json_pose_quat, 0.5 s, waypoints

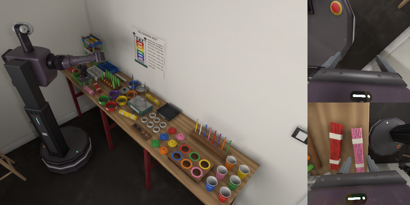R 310 -251 851, 0 0 -100, -84 54 0, 46. L 74 293 393, 0 0 -100, 0 100 0, 110. Base. Camera -1198 -1250 2101, 73 16 -66, 21 -98 0
{"right": {"position": [0.310, -0.251, 0.851], "rotation": [0.001, -0.482, 0.876, -0.001], "gripper": 0.046}, "left": {"position": [0.074, 0.293, 0.393], "rotation": [0.001, 0.000, -1.000, 0.000], "gripper": 0.110}, "base": [0.000, 0.000, 0.000]}

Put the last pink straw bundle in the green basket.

{"right": {"position": [0.310, -0.252, 0.809]}, "left": {"rotation": [0.000, 0.000, -1.000, 0.000]}}
